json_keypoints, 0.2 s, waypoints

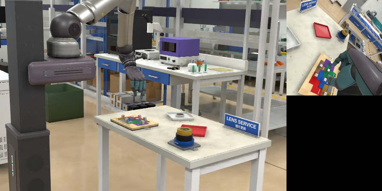R 475 146 133, -2 1 -100, 4 -100 -1, 21, tips 15 22 124, 15 72 126, 7 44 74, -10 40 66, -21 39 60. Base. Camera -517 -1449 544, 53 82 -22, 84 -53 2
{"arm": {"points": [477.4, 144.4, 252.9, 474.3, 166.1, 133.2, 475.9, 125.3, 132.7], "thumb": [15.2, 22.0, 124.2], "index": [15.3, 72.2, 125.7], "middle": [6.7, 43.5, 74.4], "ring": [-9.7, 40.4, 65.8], "little": [-21.4, 38.8, 59.6]}, "base": [0.0, 0.0, 0.000]}

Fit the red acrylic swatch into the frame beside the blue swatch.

{"arm": {"points": [476.4, 143.8, 258.1, 472.1, 165.4, 138.4, 473.5, 125.0, 137.9], "thumb": [15.5, 22.4, 124.3], "index": [15.1, 70.8, 125.7], "middle": [6.6, 43.2, 74.1], "ring": [-9.8, 40.7, 64.8], "little": [-21.0, 38.8, 59.1]}, "base": [-0.1, 0.1, 0.000]}
